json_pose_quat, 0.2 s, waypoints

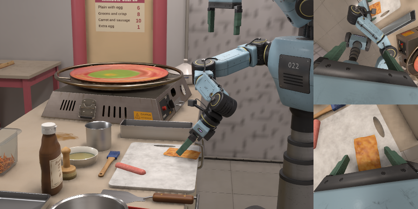R 557 -103 43, 34 -52 -79, -83 -55 0, 104. L 414 -80 442, 0 0 -100, 0 -100 0, 110. Camera 1493 963 570, -58 -77 -26, -80 60 1
{"right": {"position": [0.557, -0.103, 0.043], "rotation": [0.155, 0.833, -0.447, 0.287], "gripper": 0.104}, "left": {"position": [0.414, -0.080, 0.442], "rotation": [0.000, 1.000, 0.000, 0.000], "gripper": 0.110}}

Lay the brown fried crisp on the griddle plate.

{"right": {"position": [0.557, -0.104, 0.040], "gripper": 0.100}}
